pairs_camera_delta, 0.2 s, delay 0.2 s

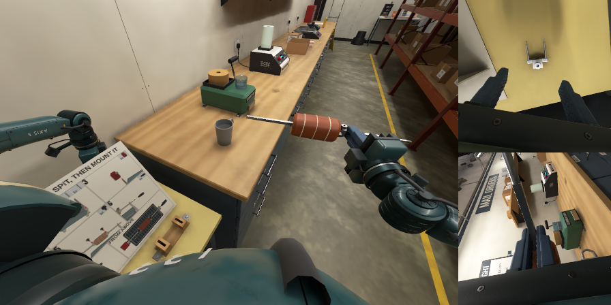R 312 -50 424, 8 -69 72, 0 72 69, 8. L -482 70 626, -7 79 61, -53 -54 65, 74. Base. Head 18 44. Camera 593, 0 -72 -69

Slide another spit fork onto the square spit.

R: position x=-1 y=+0 z=-1 rotation rx=+0.3 ry=-0.3 rz=+0.4 grip=-8 | L: position x=-1 y=+29 z=+27 rotation rx=+1.4 ry=-14.8 rz=-10.2 | base forward=+0 left=+0 turn_left=+0.0 | head pan=-0.1 tilt=+0.0
